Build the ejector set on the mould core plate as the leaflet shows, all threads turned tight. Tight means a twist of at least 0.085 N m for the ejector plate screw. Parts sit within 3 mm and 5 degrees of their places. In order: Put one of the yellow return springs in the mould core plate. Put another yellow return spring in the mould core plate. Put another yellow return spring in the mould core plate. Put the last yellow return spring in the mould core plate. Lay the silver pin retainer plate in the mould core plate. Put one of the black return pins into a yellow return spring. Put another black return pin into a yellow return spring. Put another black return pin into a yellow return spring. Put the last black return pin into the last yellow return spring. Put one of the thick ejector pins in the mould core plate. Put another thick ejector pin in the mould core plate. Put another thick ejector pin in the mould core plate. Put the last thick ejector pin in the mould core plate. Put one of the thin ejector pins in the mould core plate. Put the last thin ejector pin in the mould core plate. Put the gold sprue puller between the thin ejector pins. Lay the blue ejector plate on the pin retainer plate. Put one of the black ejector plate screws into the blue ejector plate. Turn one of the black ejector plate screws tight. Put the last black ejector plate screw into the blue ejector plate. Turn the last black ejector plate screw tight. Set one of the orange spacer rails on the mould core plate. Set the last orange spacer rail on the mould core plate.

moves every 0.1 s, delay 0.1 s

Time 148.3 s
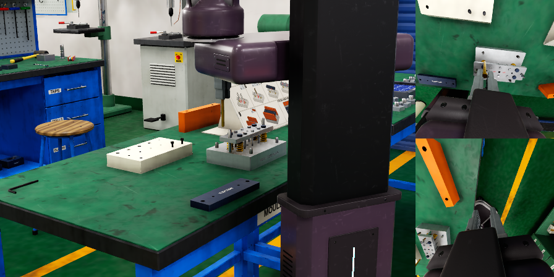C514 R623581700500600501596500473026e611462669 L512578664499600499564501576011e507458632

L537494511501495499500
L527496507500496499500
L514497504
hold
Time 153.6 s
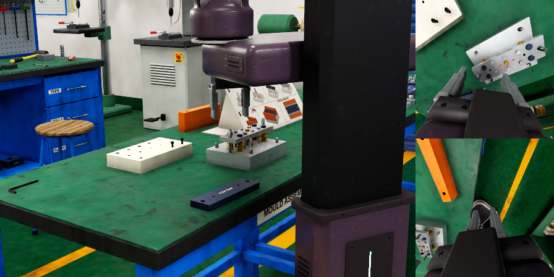C514 R623581695500600501598500478026e612462664 L514591657500600499596500528080e512469630

B442487543
B438486546
B437485547
B438485546
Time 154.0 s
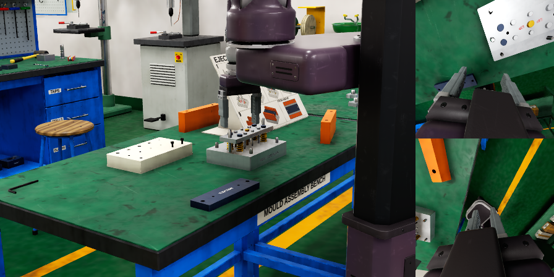C514 R623581682500600501600500491026e616462651 L521590630500600499592500540080e521469605

B441486544
B446488540
B454490534
B464492527
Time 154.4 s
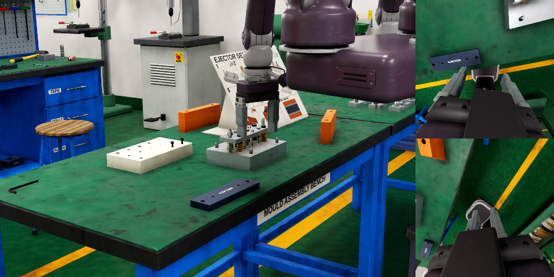C514 R625581670499600501600501504026e622462639 L530590606500600500586500551080e534470580

B474495519
B486498510
hold
hold
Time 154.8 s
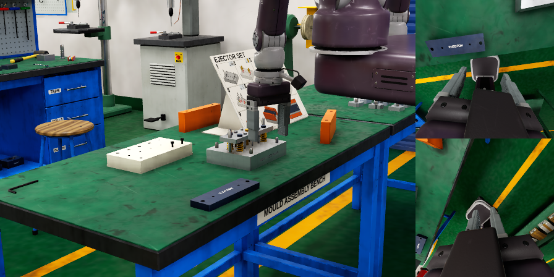C514 R626580666499600501600501509026e625462633 L535590597500600500583500556080e541470569

hold
hold
hold
hold
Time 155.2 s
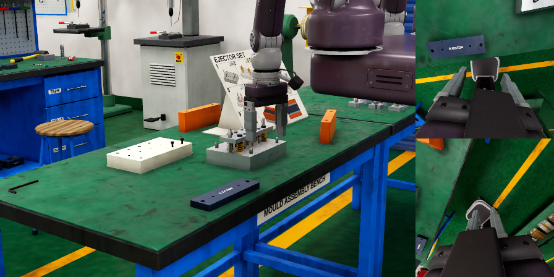C514 R625581667500600501600500509026e625462633 L534591598500600499583500556080e541470569

hold
hold
hold
L494503497500508500500
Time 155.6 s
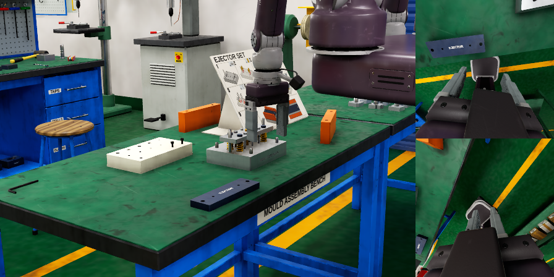C514 R626581666499600501600500509026e625462633 L534590597500600499583500555080e541469569

L488508494500517500500
L483512491500525500500
L479515490500531500500
L476516490501533500500
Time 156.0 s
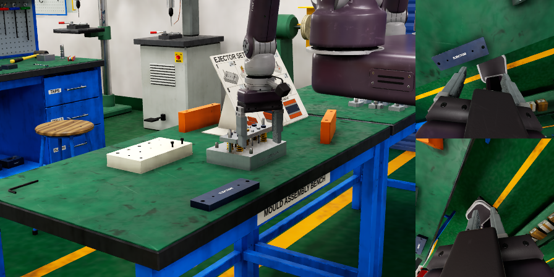C514 R626581666499600501600501509026e625462633 L528595595501600499596500529080e537472569

L476516490500533500500
L476516489500533501500
L477516490501534501500
L477516489500534500500
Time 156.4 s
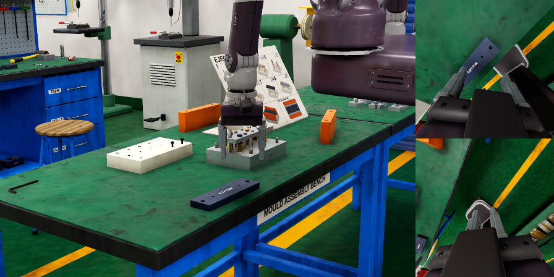C514 R626581666499600501600501509026e625462633 L518602591501600499598499480080e529479568

L478515490500531500500
L482512492500525501500
L488508494501518501500
L494503496501509501500
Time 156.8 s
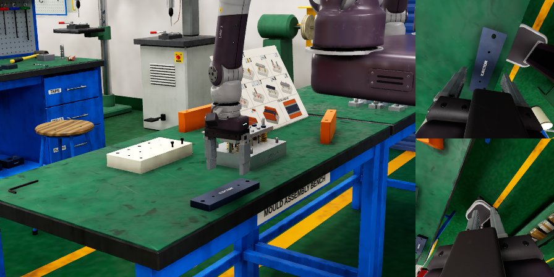C514 R625581666499600501600500509026e625462633 L509608588501600499581498441080e522485567

L498500498
hold
L500499499500500500500
hold
hold
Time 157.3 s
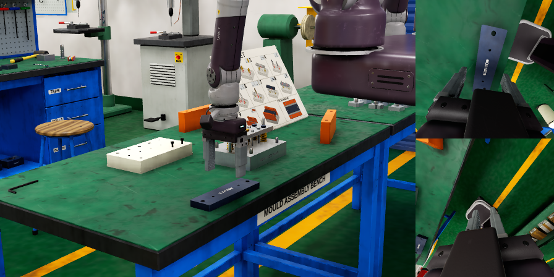C514 R626581666499600501600501509026e625462633 L508609588501600499578499437080e521486567

L501510497
L502521496
L501524496
L500521497
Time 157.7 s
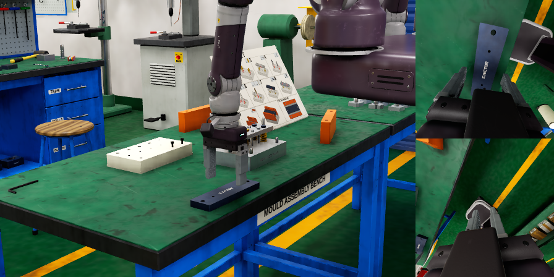C514 R626581666499600501600501509026e625462633 L509615587501600499578499437080e520490567

L500518498
L500515499
L500509499
hold
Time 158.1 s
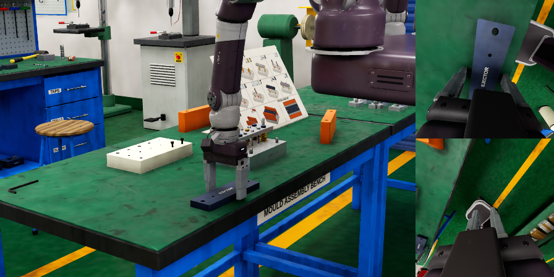C514 R626581666499600501600500509026e625462633 L509623587501600499578499437080e520498568

L500499499
L500499499500500500460
L500499499500500500460
L500499499500500500460
